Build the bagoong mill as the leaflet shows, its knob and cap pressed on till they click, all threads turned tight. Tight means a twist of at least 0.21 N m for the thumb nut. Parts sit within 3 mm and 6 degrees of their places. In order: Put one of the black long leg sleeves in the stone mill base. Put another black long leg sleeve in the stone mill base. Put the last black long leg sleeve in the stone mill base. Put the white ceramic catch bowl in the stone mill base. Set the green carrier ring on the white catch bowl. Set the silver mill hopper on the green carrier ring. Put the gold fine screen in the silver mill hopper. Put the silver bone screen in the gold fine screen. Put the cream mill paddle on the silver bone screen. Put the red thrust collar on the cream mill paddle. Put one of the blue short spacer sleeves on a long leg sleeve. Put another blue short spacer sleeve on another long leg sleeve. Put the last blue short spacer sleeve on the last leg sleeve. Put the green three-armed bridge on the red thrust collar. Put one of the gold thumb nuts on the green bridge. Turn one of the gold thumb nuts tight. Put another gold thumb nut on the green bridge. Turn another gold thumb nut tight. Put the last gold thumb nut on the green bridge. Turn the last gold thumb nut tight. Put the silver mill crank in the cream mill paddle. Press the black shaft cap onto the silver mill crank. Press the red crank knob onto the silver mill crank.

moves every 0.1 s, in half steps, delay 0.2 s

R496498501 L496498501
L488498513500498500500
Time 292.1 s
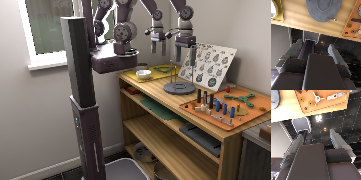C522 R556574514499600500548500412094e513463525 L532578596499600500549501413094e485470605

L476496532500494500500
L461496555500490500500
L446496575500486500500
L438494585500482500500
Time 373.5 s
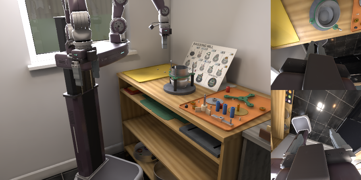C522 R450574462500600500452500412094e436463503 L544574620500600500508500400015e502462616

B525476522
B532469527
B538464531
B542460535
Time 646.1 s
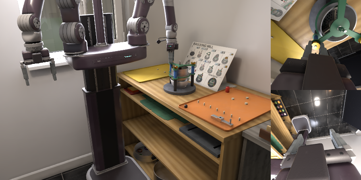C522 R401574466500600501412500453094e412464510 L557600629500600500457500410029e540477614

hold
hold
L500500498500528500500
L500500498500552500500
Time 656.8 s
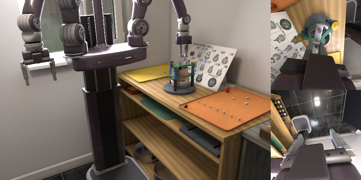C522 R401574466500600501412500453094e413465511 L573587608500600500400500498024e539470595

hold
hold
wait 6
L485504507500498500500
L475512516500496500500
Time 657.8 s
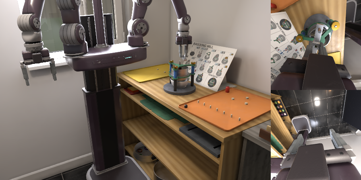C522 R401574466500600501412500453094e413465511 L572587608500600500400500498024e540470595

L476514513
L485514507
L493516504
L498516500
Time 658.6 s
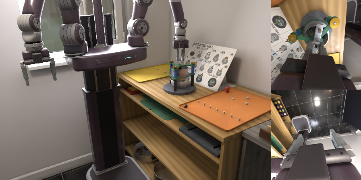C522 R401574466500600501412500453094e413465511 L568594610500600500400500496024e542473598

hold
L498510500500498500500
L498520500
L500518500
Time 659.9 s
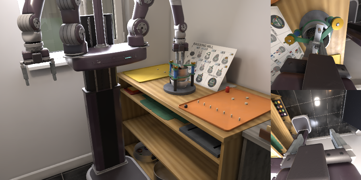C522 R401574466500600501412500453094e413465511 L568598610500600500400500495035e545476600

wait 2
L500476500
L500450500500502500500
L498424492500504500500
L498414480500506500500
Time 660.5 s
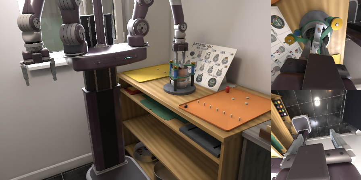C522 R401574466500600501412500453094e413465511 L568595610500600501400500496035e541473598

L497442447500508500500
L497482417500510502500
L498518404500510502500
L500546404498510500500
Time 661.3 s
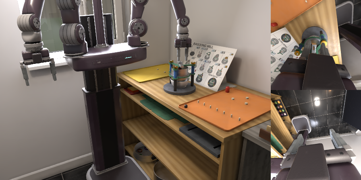C522 R401574466500600501412500453094e412465510 L567590582500600502400500509035e542470579

L494558403498510498500
L494558405498510498500
L494558405498510500500
L495560407498508500500
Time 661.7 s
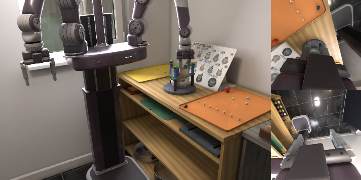C522 R401574466500600501412500453094e412465510 L567603561500600503401499516035e549481563

L495566417498508500500
L494574432496510501500
L495576456496508499500
L496570480498504498500
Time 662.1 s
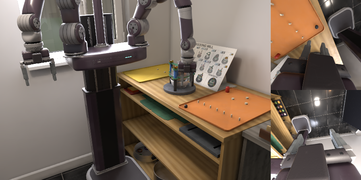C522 R401574466500600501412500453094e412465510 L566617542499600503403499523035e553495547

L497550495
L496530501
L497514503498502498500
hold
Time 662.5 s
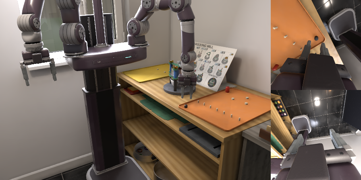C522 R401574466500600501412500453094e412465511 L566630538499600503403499526035e555505543

L498500500500500500500
hold
hold
hold
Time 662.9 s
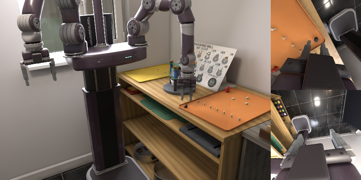C522 R401574466500600501412500453094e412465510 L566632537500600502404499526035e555506543

hold
hold
L499498504
hold
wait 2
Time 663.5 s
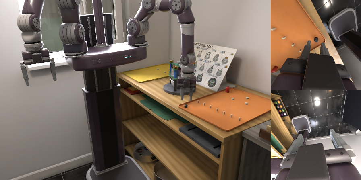C522 R401574466500600501412500453094e412465510 L566632538500600502404499526035e555506543

L498516502
L498532502
L498540502
L498540502
L497530503
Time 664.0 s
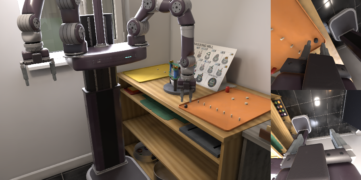C522 R401574466500600501412501453094e412465510 L566636538500600502404499526035e556512543

L498518502
hold
hold
hold
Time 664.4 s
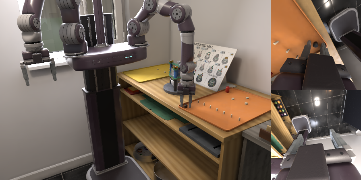C522 R401574466500600501412500453094e412465510 L565643538500600502404499526035e556517543

hold
L500498502500500500465
hold
hold
hold
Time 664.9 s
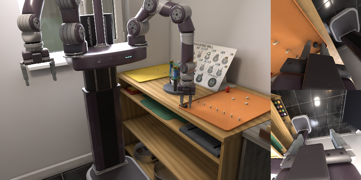C522 R401574466500600501412500453094e412465510 L565643538500600502404499526017e556517543

L498500500
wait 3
L498478502
L498452502
L500430508
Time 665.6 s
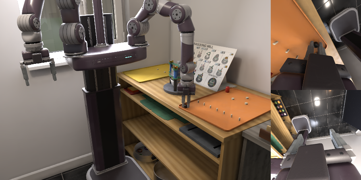C522 R401574466500600501412500453094e412465510 L565641538500600502404499526017e556515543

L500414518500498500500
L499412541500494500500
L501416561500494502500
L502426575500492502500
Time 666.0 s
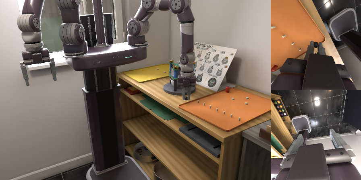C522 R401574466500600501412500453094e412465510 L566623542501600501403500524017e554498548

L503434583500490502500
L504438587500490502500
L504438587502490500500
L502436587502490500500
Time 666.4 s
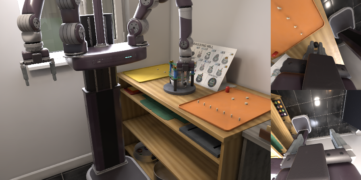C522 R401574466500600501412501453094e412465510 L566610557500600500402500519017e554483563

L502436587500490502500
L502436587500488502500
L502438587502488500500
L502438587502490502500
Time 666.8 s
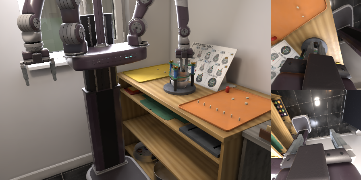C522 R401574466500600501412501453094e412465510 L567596576500600500401500511017e546471579

L502440587502490502500
L501450590502490502500
L502466585502488502500
L502506559500490502500
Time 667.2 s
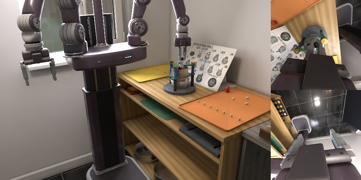C522 R401574466500600501412501453094e412465510 L568584594500600500400500503017e535464589

L500540531500494502500
L501542512502496500500
L501528504
L498512500
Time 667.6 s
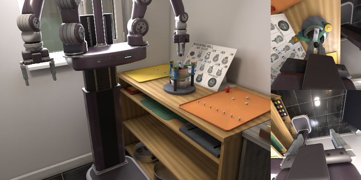C522 R400574466500600501412501453094e412465510 L568587605499600499400499496017e540468595

hold
hold
hold
hold
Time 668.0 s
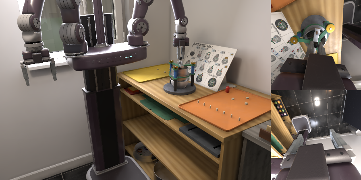C522 R401574466500600501412500453094e412465510 L568589605500600500400500496017e541469595

hold
L502498498
hold
L500500498
hold
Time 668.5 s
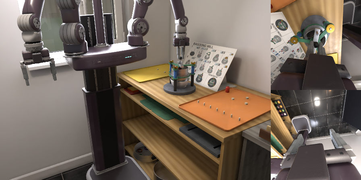C522 R401574466500600501412500453094e412465510 L568589605500600500400500496017e541469595

hold
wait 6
L499504516
L498510529
L500514527
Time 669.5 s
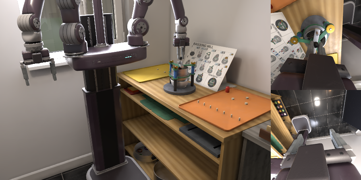C522 R401574466500600501412500453094e412465510 L568589605500600500400500496017e541469596

L500514518
L500512510
L498510502
L498506498
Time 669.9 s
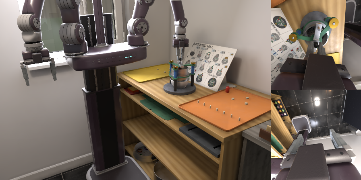C522 R401574466500600501412500453094e412465510 L568592611500600500400500496017e544472599

hold
hold
hold
L500504500
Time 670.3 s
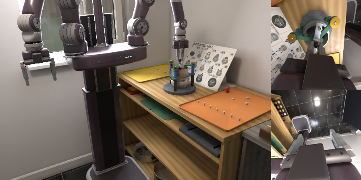C522 R401574466500600501412500453094e412465510 L568594611500600500400500496017e544472599

L500510500
L500512500
L500518500
L500520500
L500524500
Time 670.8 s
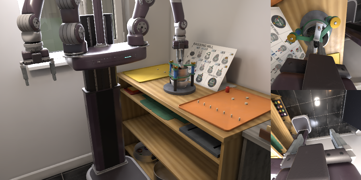C522 R400574466500600501412501453094e412465510 L568594611500600500400500496017e545473600

hold
L500518500500500502500
hold
hold
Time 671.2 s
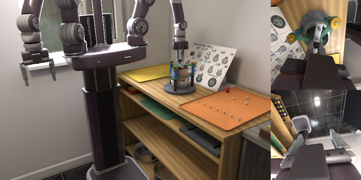C522 R400574466500600501412501453094e412465510 L568595611500600500400500496017e546474600

hold
L500508500
L500502500
L500496500
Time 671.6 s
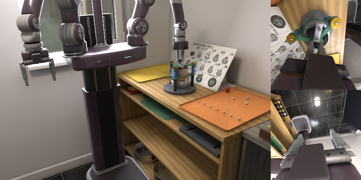C522 R400574466500600501412501453094e412465510 L568595611500600500400500496017e546474600

L500492500
hold
hold
hold
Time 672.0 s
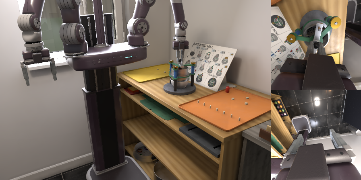C522 R401574466500600501412500453094e412465511 L568595611499600500400499496017e545473600

L498494500500500500512
hold
hold
hold
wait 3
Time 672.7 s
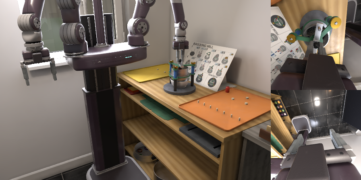C522 R401574466500600501412500453094e412465510 L568594611499600500400499496029e545473600

hold
hold
L500500500
L500488500
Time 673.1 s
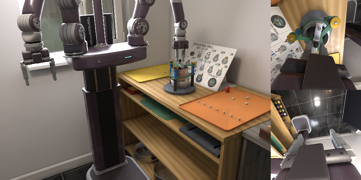C522 R401574466500600501412500453094e412465510 L568594611499600500400499496029e545473600

L500466498
L513456493502502498500
L539460483507508496500
L566480474511514496510
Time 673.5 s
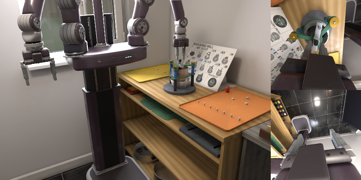C522 R400574466500600501412500453094e412465510 L571588610501600502400501497029e541469597

L583510468513516493500
L593528466513518493500
L595532466513520493500
L591530466515518493500
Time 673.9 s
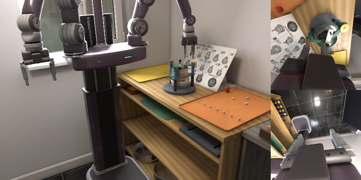C522 R401574466500600501412501453094e412465510 L587589604505599511400504509039e549473590

L589530465515518493500
L591530464515518493500
L591530464517518494500
L591530466517518494500
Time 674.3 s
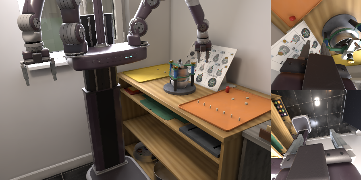C522 R401574466500600501412500453094e412465510 L610597595511597523403505525039e561484582

L591532466515520495500
L588540469516520497500
L582550472518518496500
L564564476517516494500
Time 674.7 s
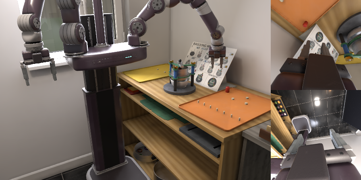C522 R401574466500600501412500453094e412465510 L628604589516594531407503538039e571499574

L548580484515516495500
L529582492512514498500
L512574498510510498500
L502554502
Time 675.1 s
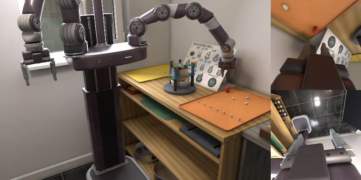C522 R401574466500600501412500453094e412465510 L639620584521589540412499548039e578520568

L497536503503504497500
L497518503
L497506503
hold
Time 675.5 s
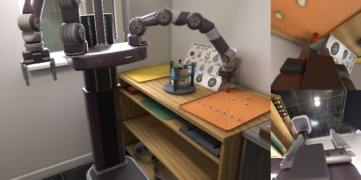C522 R401574466500600501412500453094e412465510 L640629584523587542414499550039e579528567

hold
hold
L498498500
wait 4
L497496503
hold
hold
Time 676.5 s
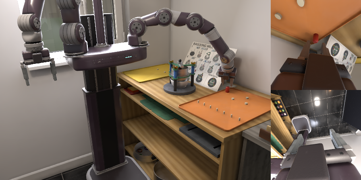C522 R401574466500600501412500453094e412465510 L640629585524587542414499551039e579528567

L496498501
hold
L498500502
L502512508
L507528513
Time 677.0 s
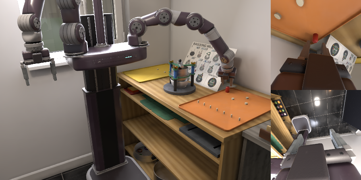C522 R401574466500600501412500453094e412465510 L640629585524587542414499551039e579528567

L510538516
L510538518
L507528515
L504514507
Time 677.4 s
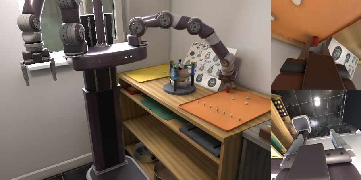C522 R401574466500600501412500453094e412465510 L642638588523588542414499550039e580538570

L499504504
L497500503500500500500
hold
hold
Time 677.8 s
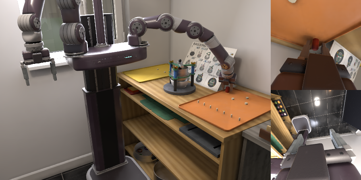C522 R401574466500600501412500453094e412465510 L642639589523588542414499550039e580541570

L498496500500500500461
hold
hold
L498498500
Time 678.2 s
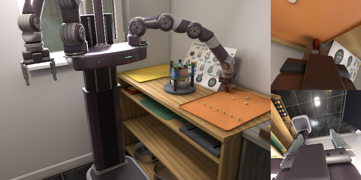C522 R401574466500600501412500453094e412465510 L643639589523588542414498550023e580540570

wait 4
L498474500
L496448501
L488424501
L476410501
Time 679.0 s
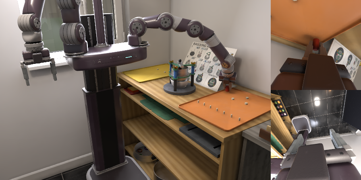C522 R401574466500600501412500453094e412465510 L643634589524588542414499551023e580535570

L449412503
L423424504
L409436503498496502500
L401446505
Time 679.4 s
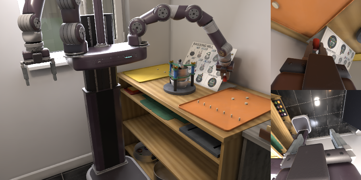C522 R401574466500600501412500453094e412465510 L630614589524588542414500551023e575512570

L399450505
L400450503
L400452503500496502500
L399452505
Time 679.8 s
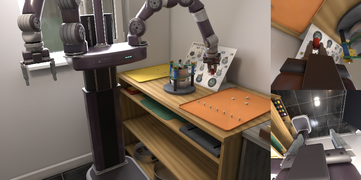C522 R401574466500600501412500453094e412465510 L611605590524588542413500550023e563494571

L399450505499498504500
L400452503499498504500
L400454503
L405454504500496502500
